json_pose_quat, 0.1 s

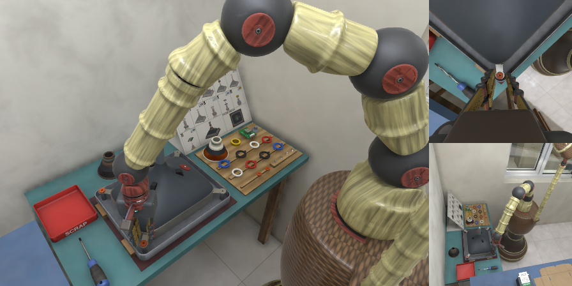R 511 329 81, 0 0 -100, -82 -57 -1, 27. Base. Camera 81 609 834, 45 -63 -63, -79 -61 5
{"arm": {"position": [0.511, 0.329, 0.081], "rotation": [0.003, -0.886, 0.464, 0.000], "gripper": 0.027}, "base": [0.000, 0.000, 0.000]}

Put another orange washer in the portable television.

{"arm": {"position": [0.504, 0.294, 0.109], "rotation": [0.002, -0.873, 0.487, 0.000], "gripper": 0.032}}
